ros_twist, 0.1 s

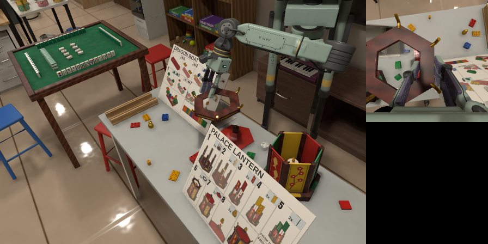R 624 -330 259, 31 -27 -91, -67 -74 -1, 33. Base. Camera 1485 -38 891, -68 -33 -65, -35 93 -11

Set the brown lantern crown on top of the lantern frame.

twist: {linear: {x: 0.049, y: 0.269, z: 0.016}, angular: {x: 0.07, y: 0.01, z: 0.37}}
gripper: {position: 0.000}
cmd_vel: {linear: {x: 0.000, y: 0.000}, angular: {z: 0.00}}
